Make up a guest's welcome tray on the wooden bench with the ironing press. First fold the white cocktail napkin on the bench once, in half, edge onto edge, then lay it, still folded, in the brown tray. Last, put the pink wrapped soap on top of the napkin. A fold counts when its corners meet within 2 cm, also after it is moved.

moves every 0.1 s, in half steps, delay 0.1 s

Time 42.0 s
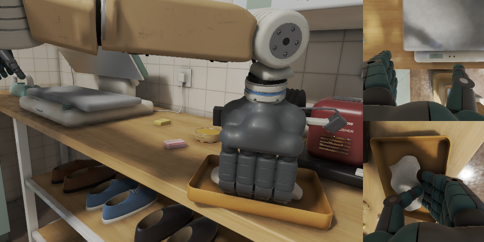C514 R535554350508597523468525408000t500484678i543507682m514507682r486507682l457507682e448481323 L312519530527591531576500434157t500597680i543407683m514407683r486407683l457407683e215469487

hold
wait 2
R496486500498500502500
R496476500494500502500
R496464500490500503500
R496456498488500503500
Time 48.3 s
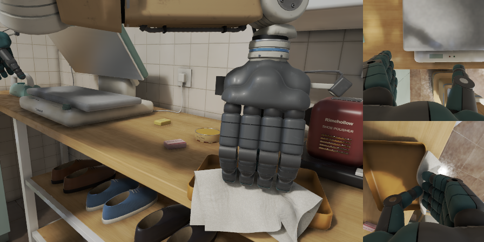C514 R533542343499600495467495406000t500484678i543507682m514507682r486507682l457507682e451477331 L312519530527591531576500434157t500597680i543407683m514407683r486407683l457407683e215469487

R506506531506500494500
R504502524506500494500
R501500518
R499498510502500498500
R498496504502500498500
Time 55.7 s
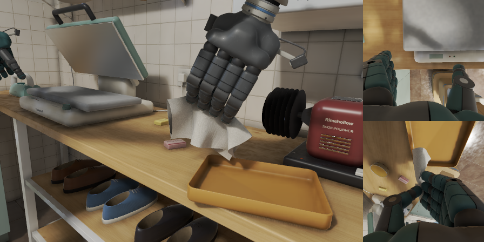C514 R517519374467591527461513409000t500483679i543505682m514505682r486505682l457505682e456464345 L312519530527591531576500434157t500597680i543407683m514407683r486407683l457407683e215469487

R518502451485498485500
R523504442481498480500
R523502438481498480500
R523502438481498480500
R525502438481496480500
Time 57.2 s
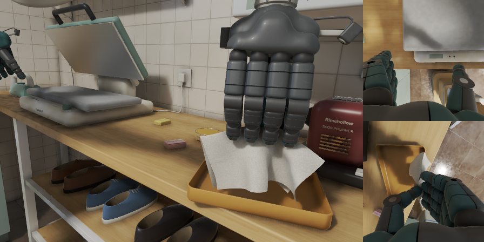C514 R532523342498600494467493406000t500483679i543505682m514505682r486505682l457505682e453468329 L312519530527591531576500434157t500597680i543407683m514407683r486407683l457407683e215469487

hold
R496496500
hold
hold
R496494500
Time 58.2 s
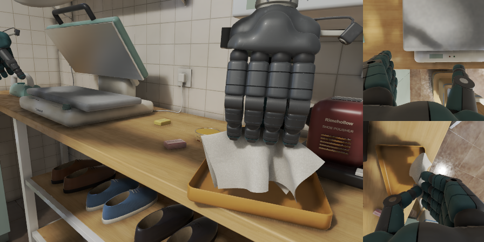C514 R533523342498600494467493406000t500483679i543505682m514505682r486505682l457505682e453468330 L312519530527591531576500434157t500597680i543407683m514407683r486407683l457407683e215469487

hold
hold
hold
hold
R491498489
R486498477498500500500
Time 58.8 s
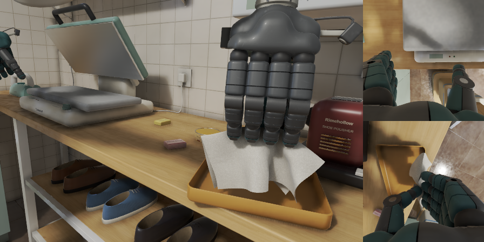C514 R533523342498600494467493406000t500483679i543505682m514505682r486505682l457505682e453468330 L312519530527591531576500434157t500597680i543407683m514407683r486407683l457407683e215469487

R481502456496500502500
R476504442496500502500
R475510438496500502500
R474514442496500502500
R478524452496500502500
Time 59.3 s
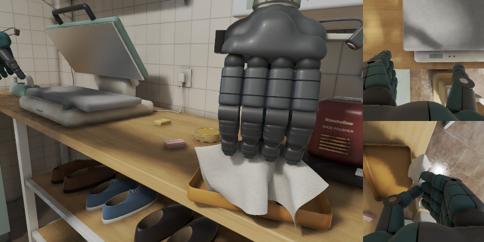C514 R528527328496599489468489406000t500483679i543505682m514505682r486505682l457505682e449469316 L312519530527591531576500434157t500597680i543407683m514407683r486407683l457407683e215469487

R481534462496500502500
R488544479
R494550494
R499548508
R503538518
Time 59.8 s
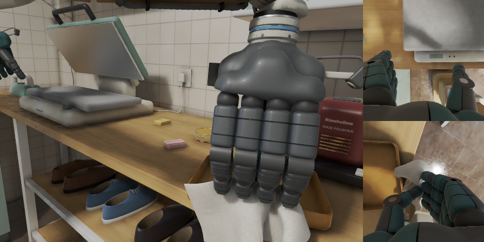C514 R526538322495599488468487406000t500483679i543505682m514505682r486505682l457505682e447473314 L312519530527591531576500434157t500597680i543407683m514407683r486407683l457407683e215469487

R506524531
R507514539502500498500
R509506541
R509506541502500498500
R511504541504500496500
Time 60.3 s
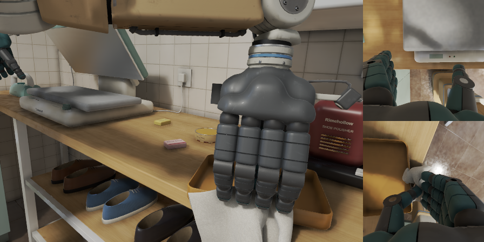C514 R529544331496599489467488406000t500483679i543505682m514505682r486505682l457505682e449477323 L312519530527591531576500434157t500597680i543407683m514407683r486407683l457407683e215469487

R511504541504500496500
R509502539506500496500
R507502539506500494500
R507502535506500494500
R507504535508500495500
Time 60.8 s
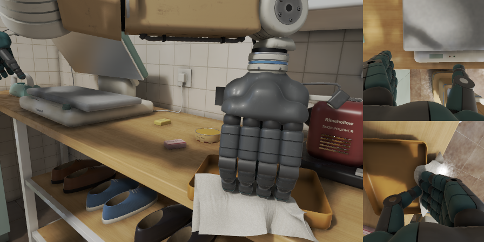C514 R533547343499600494467494406000t500483679i543505683m514505683r486505683l457505683e451478333 L312519530527591531576500434157t500597680i543407683m514407683r486407683l457407683e215469487

R507504535508500495500
R505506533506500494500
R506506531509500493500
R506504529509500493500
R506502527508500495500
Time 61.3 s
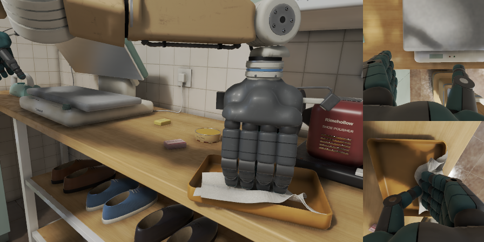C514 R536549352504600501467502406000t500483679i543505682m514505682r486505682l457505682e451479335 L312519530527591531576500434157t500597680i543407683m514407683r486407683l457407683e215469487

R504500526506500496500
R504498526506500494500
R502498524506500494500
R501500516504500496500
R499496512504498498500
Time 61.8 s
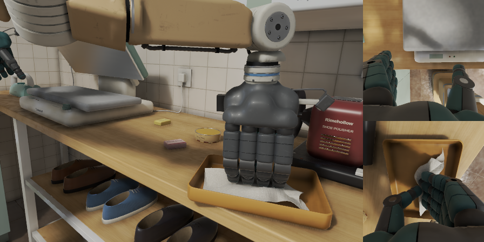C514 R538551358508599507467509406000t500483679i543505682m514505682r486505682l457505682e451480337 L312519530527591531576500434157t500597680i543407683m514407683r486407683l457407683e215469487

hold
hold
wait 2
R494490498
R494482494
R493468487498500504500
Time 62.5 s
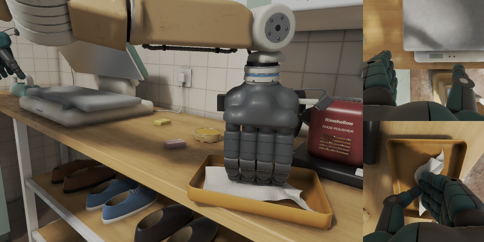C514 R538550359508599508468510406000t500483679i543505682m514505682r486505682l457505682e451479337 L312519530527591531576500434157t500597680i543407683m514407683r486407683l457407683e215469487

R491456483498502506500
R487446481500502506500
R484442479499500508500
R480438478499500510500
R475438480499500512500
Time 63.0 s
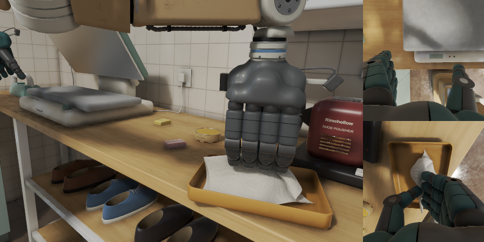C514 R536538355502600507467507406000t500483678i543505682m514505682r486505682l457505682e453473335 L312519530527591531576500434157t500597680i543407683m514407683r486407683l457407683e215469487

R473442480499500512500
R473444480499500510500
R478452474493500508500
R482464469490500505500
R491478467488498501500
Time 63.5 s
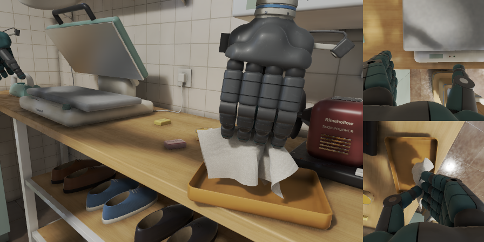C514 R531525349494600505467502406000t500483678i543505682m514505682r486505682l457505682e454468332 L312519530527591531576500434157t500597680i543407683m514407683r486407683l457407683e215469487

R497488466484498499500
R496496474486500499500
R495498484492500499500
hold
R496496498498500500500
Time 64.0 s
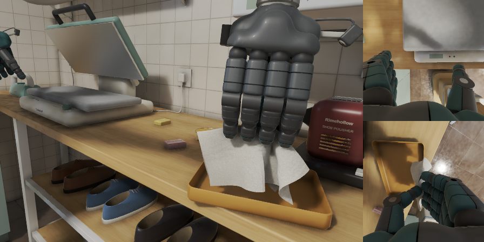C514 R531523341493600494467492406000t500483678i543505682m514505682r486505682l457505682e454467331 L312519530527591531576500434157t500597680i543407683m514407683r486407683l457407683e215469487

hold
hold
hold
hold
hold
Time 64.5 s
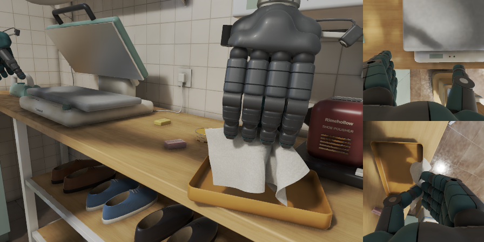C514 R531523341493600493467491406000t500483678i543505682m514505682r486505682l457505682e454467332 L312519530527591531576500434157t500597680i543407683m514407683r486407683l457407683e215469487

hold
hold
hold
hold
hold
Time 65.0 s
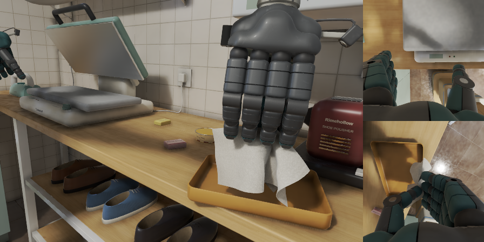C514 R531523341493600493467491406000t500483678i543505682m514505682r486505682l457505682e454467332 L312519530527591531576500434157t500597680i543407683m514407683r486407683l457407683e215469487

hold
hold
hold
hold
hold
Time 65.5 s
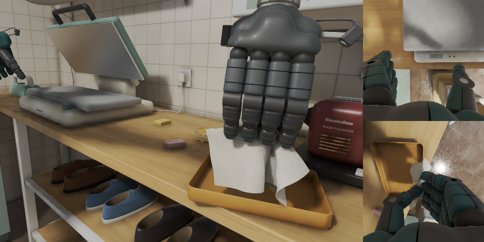C514 R531523341493600493467491406000t500483678i543505682m514505682r486505682l457505682e454467332 L312519530527591531576500434157t500597680i543407683m514407683r486407683l457407683e215469487

hold
hold
hold
hold
hold
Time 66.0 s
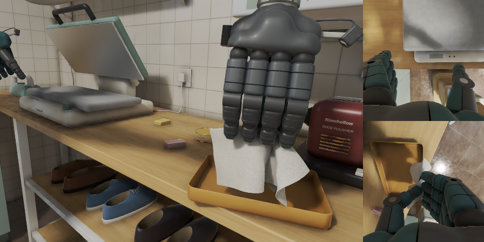C514 R531523341493600493467491406000t500483678i543505682m514505682r486505682l457505682e454467332 L312519530527591531576500434157t500597680i543407683m514407683r486407683l457407683e215469487

hold
hold
R494488500 L496490500
R494476500e502482506 L496478500e508502503
R494460500e502466506 L494462500e508486501
R494448498e501454508 L492448499e506470502
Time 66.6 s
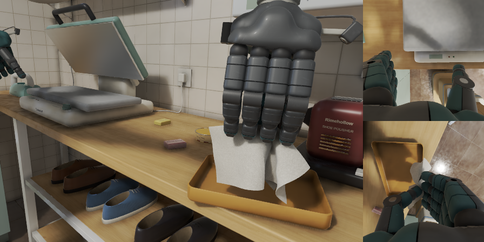C514 R531520342494600493467491406000t500483678i543505682m514505682r486505682l457505682e454463331 L313516530527591531576500435157t500597680i543407683m514407683r486407683l457407683e215465488

R494446498e503452510 L492448499e506468502
R494450500e503454512 L494452500e508474503
R494456502e503458512 L496456500e508482501
R494456502e501458512 L496458500e508484501
R496456500e501458510 L494458500e508482501
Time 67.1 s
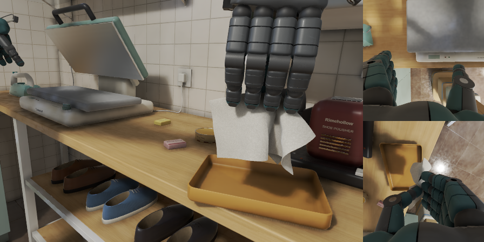C514 R531509341494600493467491406000t500483678i543505682m514505682r486505682l457505682e454454332 L313505530527591531576500434157t500597680i543407683m514407683r486407683l457407683e215455488

R494456498e501458510 L492458497e508480501
R494456500e501458510 L492458497e508480501
R494462500e501460512 L494464500e510492499
R494476500e501472512 L494478500e510508497
L494492500
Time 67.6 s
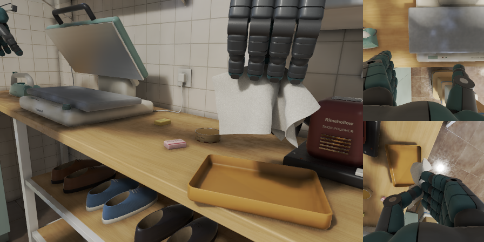C514 R531497341493600493467491406000t500483678i543505682m514505682r486505682l457505682e454441332 L313494530527591531575500434157t500597680i543407683m514407683r486407683l457407683e215445487

hold
hold
hold
hold
R490496501
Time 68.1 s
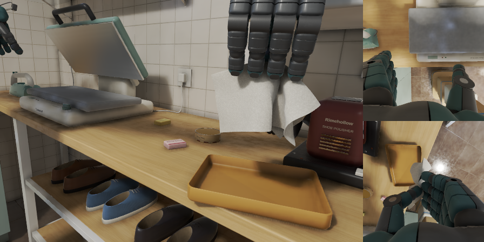C514 R531497341493600493467491406000t500483678i543505682m514505682r486505682l457505682e454441332 L313494530527591531576500434157t500597680i543407683m514407683r486407683l457407683e215445487

R484500505500502498500
R473506510502504498500
R461510513504506498500
R448514518504508498500
R438516523504510498500
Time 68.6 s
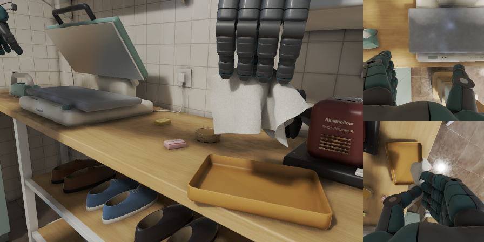C514 R525500344495600494464493407000t500483678i543505682m514505682r486505682l457505682e450447321 L313494530527591531576500434157t500597680i543407683m514407683r486407683l457407683e215445487

R429522531504510498500
R423526534506512498500
R421526534506514500500
R423524532506512500500
R425522532506512500500
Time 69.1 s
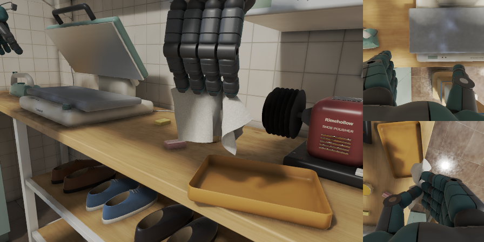C514 R509507352497600497455495411000t500483678i543505682m514505682r486505682l457505682e443450307 L312494530527591531576500434157t500597680i543407683m514407683r486407683l457407683e216445487

R425522532506512500500
R423524532506512498500
R421526534506514498500
R421524534506514500500
R425524534506512500500
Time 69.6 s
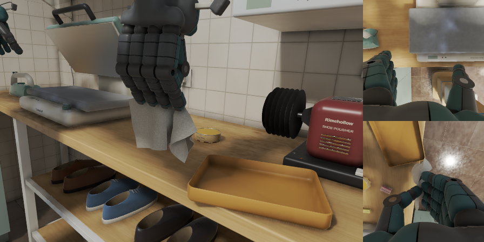C514 R489514361499600501445500416000t500483678i543505682m514505682r486505682l457505682e436451297 L312494530527591531576500434157t500597680i543407683m514407683r486407683l457407683e216446487

R425524534506512498500
R423526534506512498500
R423526534506512498500
R425524532504512498500
R427522530504512500500
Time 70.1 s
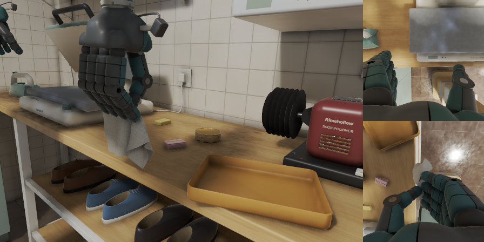C514 R469523371501600505436505423000t500483678i543505682m514505682r486505682l457505682e430460293 L312494530527591531576500434157t500597680i543407683m514407683r486407683l457407683e216446487

R429524531504512500500
R427526532504512498500
R423526534504512498500
R429522531504512500500
R440520525504510500500
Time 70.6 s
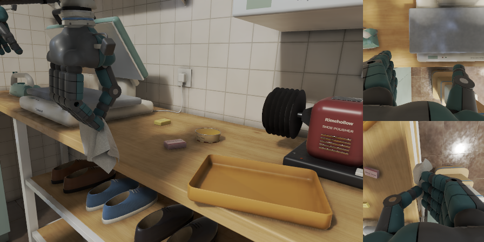C514 R447531381504600509427509432000t500483678i543505682m514505682r486505682l457505682e414485300 L312494530527591531576500435157t500597680i543407683m514407683r486407683l457407683e216446487

R452516520502508500500
R461514517502508500500
R473508512
R484504505500502500500
hold
